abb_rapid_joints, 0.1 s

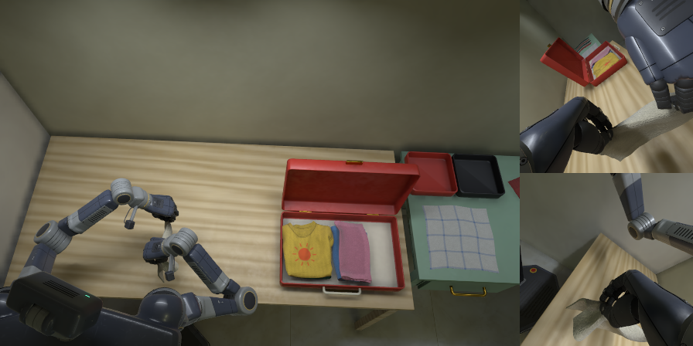R joints 64 48 -67 130 86 -99 -27, 298 -128 998, 0 0 -100, 12 99 0, 1, tips 15 44 122, 21 59 125, 3 59 125, -12 54 122, -28 56 109. L joints -1 66 -56 75 72 -80 -26, 455 -140 995, 0 1 -100, -2 100 1, 0, tips 16 -45 122, 19 -60 126, 4 -54 124, -13 -51 122, -28 -54 109. Torso joints 588. Base. Camera -109 -444 2450, 46 -2 -89, 0 -100 3
T_ROB_R: MoveAbsJ [64.2,48.3,-66.5,129.6,86.0,-99.0,-27.0], vmax, fine, tool0;
T_ROB_R: g_MoveTo 0.7;
T_ROB_R: Set_thumb [15.1,43.7,122.0];
T_ROB_R: Set_index [21.5,59.3,125.3];
T_ROB_R: Set_middle [3.1,59.4,124.8];
T_ROB_R: Set_ring [-12.5,53.7,121.9];
T_ROB_R: Set_little [-28.1,56.1,109.4];
T_ROB_L: MoveAbsJ [-1.4,66.1,-55.7,74.7,71.5,-80.1,-25.8], vmax, fine, tool0;
T_ROB_L: g_MoveTo 0.0;
T_ROB_L: Set_thumb [16.0,-44.7,121.9];
T_ROB_L: Set_index [18.9,-59.9,125.7];
T_ROB_L: Set_middle [4.3,-54.5,124.0];
T_ROB_L: Set_ring [-12.6,-51.5,121.6];
T_ROB_L: Set_little [-27.6,-53.7,109.0];
Set_torso [588.3];
Set_base [0.0,0.0,0.0];

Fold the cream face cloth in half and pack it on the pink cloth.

T_ROB_R: MoveAbsJ [73.2,51.4,-68.3,128.1,91.6,-98.8,-33.6], vmax, fine, tool0;
T_ROB_R: g_MoveTo 0.0;
T_ROB_R: Set_thumb [18.5,67.6,109.8];
T_ROB_R: Set_index [20.1,41.7,118.2];
T_ROB_R: Set_middle [4.0,50.6,120.9];
T_ROB_R: Set_ring [-12.5,53.6,121.9];
T_ROB_R: Set_little [-28.0,56.1,109.4];
T_ROB_L: MoveAbsJ [-6.8,67.9,-55.8,69.8,70.6,-77.4,-24.8], vmax, fine, tool0;
T_ROB_L: Set_thumb [18.7,-67.4,109.5];
T_ROB_L: Set_index [19.5,-39.7,117.6];
T_ROB_L: Set_middle [4.7,-48.5,121.1];
T_ROB_L: Set_ring [-12.6,-51.4,121.6];
Set_torso [589.3];
Set_base [0.0,-0.2,0.0];
